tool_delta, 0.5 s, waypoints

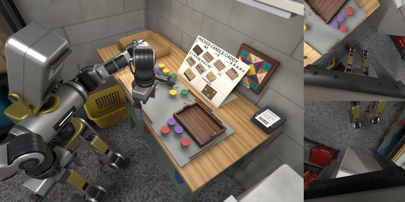R -266 545 161, 0 100 0, 39 0 92, 110. L -23 490 421, 0 100 0, -39 0 -92, 110. Base. Camera 818, 0 74 67, 100 1 0

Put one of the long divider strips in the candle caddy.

R498501500500500500500 L502499500500500500500 B584509629
